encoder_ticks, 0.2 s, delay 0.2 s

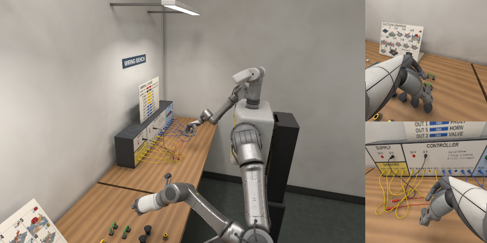R joints 8 97 -58 103 26 12 101, 484 -513 125, 6 58 -81, 98 -20 -7, 12, tips 16 31 122, 18 71 124, 7 47 80, -11 43 71. L joints -18 52 -1 136 26 -57 84, 482 396 184, 34 -49 -80, -82 -57 0, 12, tips 17 -31 122, 18 -71 123, 7 -46 80, -11 -43 71. Torso joints 803. Base. Camera 115 1146 932, 23 -90 -37, -97 -26 2
2141,3148,1383,3225,2343,2181,3201,12,16,31,122,18,71,124,7,47,80,-11,43,71,1842,2645,2038,3600,2341,1394,3005,12,17,-31,122,18,-71,123,7,-46,80,-11,-43,71,803,0,0,2048

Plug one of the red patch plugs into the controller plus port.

2420,3037,1134,3129,2101,2311,3291,12,17,31,122,18,71,123,7,47,79,-11,43,71,1842,2646,2039,3601,2342,1394,3005,11,17,-31,122,18,-71,123,7,-47,80,-11,-43,70,803,0,0,2048
